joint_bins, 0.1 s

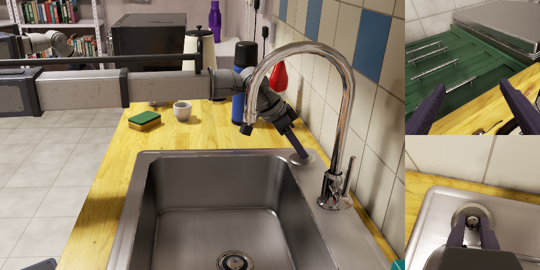R joints 26 165 165 0 -54 -1, 834 -548 953, 53 -25 -81, -43 -90 0, 20. L joints 16 2 11 0 -55 -56, 580 322 952, 55 16 -82, 50 72 48, 80. Torso joints 658. Camera 158 -1110 1405, 49 75 -43, 84 -55 0

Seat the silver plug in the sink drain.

131 118 118 133 134 123 1 128 128 128 128 128 128 255 128
